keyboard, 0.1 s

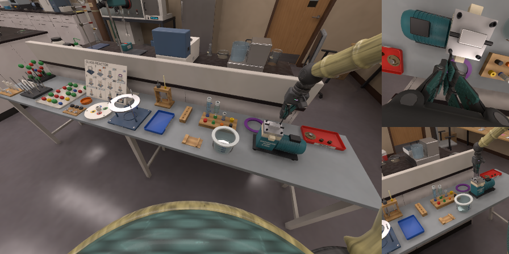R 503 486 570, 2 100 7, -91 -1 41, 4. Base. Head 0 46. Camera 692, 0 72 70, 100 0 0

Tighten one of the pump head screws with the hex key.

> d5 s6 e12 x4
